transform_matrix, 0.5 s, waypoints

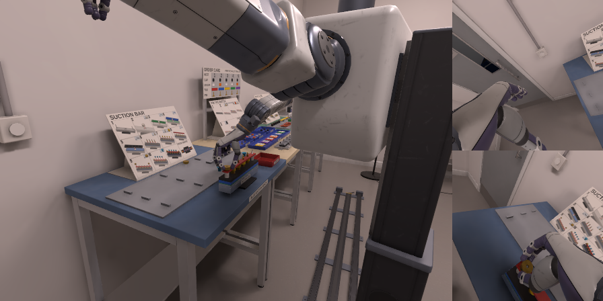R 413 -13 958, -7 9 -99, 77 64 1, 20, tips 14 28 124, 24 59 125, 6 66 126, -10 43 56, -22 42 51. L 353 353 1378, 0 0 -100, -88 -48 0, 96, tips 15 12 123, 21 -106 124, 4 -106 125, -13 -107 122, -28 -104 102. Base. Camera -115 624 1257, 62 -74 -28, -77 -64 1
right matrix: -0.637 0.768 -0.065 0.413 0.763 0.640 0.090 -0.013 0.111 0.007 -0.994 0.958; gripper: 0.020; thumb: 0.014 0.028 0.124; index: 0.024 0.059 0.125; middle: 0.006 0.066 0.126; ring: -0.010 0.043 0.056; little: -0.022 0.042 0.051
left matrix: 0.479 -0.878 0.002 0.353 -0.878 -0.479 -0.002 0.353 0.003 -0.001 -1.000 1.378; gripper: 0.096; thumb: 0.015 0.012 0.123; index: 0.021 -0.106 0.124; middle: 0.004 -0.106 0.125; ring: -0.013 -0.107 0.122; little: -0.028 -0.104 0.102
base: 0.000 0.000 0.000

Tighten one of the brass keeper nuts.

right matrix: -0.634 0.770 -0.066 0.413 0.765 0.637 0.090 -0.013 0.111 0.007 -0.994 0.958; gripper: 0.039; thumb: 0.015 0.020 0.124; index: 0.024 0.074 0.125; middle: 0.006 0.074 0.125; ring: -0.010 0.041 0.063; little: -0.021 0.040 0.055
